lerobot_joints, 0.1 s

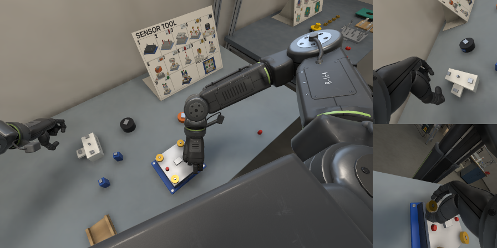R joints 88 47 -119 125 111 -61 -92, 271 -131 63, 1 0 -100, -91 41 -1, 34, tips 13 16 104, 20 63 105, 6 63 105, -8 34 52, -18 33 47. L joints 107 70 -125 118 62 -38 38, 492 257 132, 0 0 -100, -92 40 0, 20, tips 14 -17 90, 14 -62 92, 5 -36 62, -9 -34 55, -18 -32 50. Torso joints 747. Base. Head -23 57. Camera 118 -27 584, 50 -21 -84, -39 -92 0
{"right_j1.pos": 88.0, "right_j2.pos": 47.1, "right_j3.pos": -118.5, "right_j4.pos": 124.9, "right_j5.pos": 110.9, "right_j6.pos": -61.3, "right_j7.pos": -92.1, "right_grip.pos": 42, "right_thumb_x.pos": 12.6, "right_thumb_y.pos": 16.4, "right_thumb_z.pos": 104.4, "right_index_x.pos": 20.1, "right_index_y.pos": 62.6, "right_index_z.pos": 105.2, "right_middle_x.pos": 5.8, "right_middle_y.pos": 62.8, "right_middle_z.pos": 104.9, "right_ring_x.pos": -8.3, "right_ring_y.pos": 33.8, "right_ring_z.pos": 52.1, "right_little_x.pos": -17.9, "right_little_y.pos": 32.7, "right_little_z.pos": 47.5, "left_j1.pos": 106.8, "left_j2.pos": 69.5, "left_j3.pos": -124.9, "left_j4.pos": 118.3, "left_j5.pos": 62.4, "left_j6.pos": -38.2, "left_j7.pos": 38.5, "left_grip.pos": 24, "left_thumb_x.pos": 13.7, "left_thumb_y.pos": -16.9, "left_thumb_z.pos": 90.1, "left_index_x.pos": 13.9, "left_index_y.pos": -62.0, "left_index_z.pos": 91.6, "left_middle_x.pos": 5.3, "left_middle_y.pos": -36.3, "left_middle_z.pos": 62.0, "left_ring_x.pos": -8.5, "left_ring_y.pos": -34.0, "left_ring_z.pos": 55.2, "left_little_x.pos": -18.0, "left_little_y.pos": -32.4, "left_little_z.pos": 49.6, "t1.pos": 747.2, "forward.pos": 0.0, "left.pos": 0.0, "turn_left.pos": 0.0, "pan.pos": -22.8, "tilt.pos": 57.2}

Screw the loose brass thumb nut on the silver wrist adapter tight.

{"right_j1.pos": 90.6, "right_j2.pos": 33.8, "right_j3.pos": -120.8, "right_j4.pos": 121.5, "right_j5.pos": 111.0, "right_j6.pos": -74.4, "right_j7.pos": -112.7, "right_grip.pos": 42, "right_thumb_x.pos": 12.3, "right_thumb_y.pos": 16.1, "right_thumb_z.pos": 104.4, "right_index_x.pos": 20.4, "right_index_y.pos": 63.0, "right_index_z.pos": 104.8, "right_middle_x.pos": 5.8, "right_middle_y.pos": 63.1, "right_middle_z.pos": 104.6, "right_ring_x.pos": -8.3, "right_ring_y.pos": 33.7, "right_ring_z.pos": 55.5, "right_little_x.pos": -17.4, "right_little_y.pos": 32.5, "right_little_z.pos": 49.2, "left_j1.pos": 106.6, "left_j2.pos": 69.5, "left_j3.pos": -125.0, "left_j4.pos": 118.2, "left_j5.pos": 62.2, "left_j6.pos": -37.9, "left_j7.pos": 38.6, "left_grip.pos": 25, "left_thumb_x.pos": 13.6, "left_thumb_y.pos": -16.1, "left_thumb_z.pos": 90.6, "left_index_x.pos": 14.6, "left_index_y.pos": -61.8, "left_index_z.pos": 91.3, "left_middle_x.pos": 5.3, "left_middle_y.pos": -36.3, "left_middle_z.pos": 62.2, "left_ring_x.pos": -8.6, "left_ring_y.pos": -34.0, "left_ring_z.pos": 55.0, "left_little_x.pos": -17.5, "left_little_y.pos": -32.4, "left_little_z.pos": 49.0, "t1.pos": 748.7, "forward.pos": 0.0, "left.pos": 0.0, "turn_left.pos": 0.0, "pan.pos": -22.8, "tilt.pos": 57.2}
